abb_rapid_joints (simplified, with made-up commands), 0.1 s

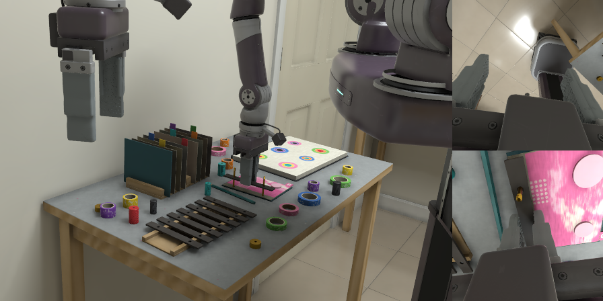R joints 29 61 34 98 -1 -13 1, 292 -318 39, 0 0 -100, -49 -87 0, 17. L joints 20 30 9 93 0 48 -20, 466 339 361, 0 0 -100, 0 -100 0, 94. Torso joints 881. Base. Camera 284 873 515, 6 -95 -32, -99 -8 6
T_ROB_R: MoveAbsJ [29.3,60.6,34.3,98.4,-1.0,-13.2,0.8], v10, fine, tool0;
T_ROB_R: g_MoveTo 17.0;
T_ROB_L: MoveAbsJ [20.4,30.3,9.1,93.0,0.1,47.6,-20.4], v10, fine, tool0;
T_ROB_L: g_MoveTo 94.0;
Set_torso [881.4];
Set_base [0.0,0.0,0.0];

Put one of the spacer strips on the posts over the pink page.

T_ROB_R: MoveAbsJ [29.3,61.7,34.3,97.4,-1.0,-13.4,0.9], v50, fine, tool0;
T_ROB_R: g_MoveTo 0.0;
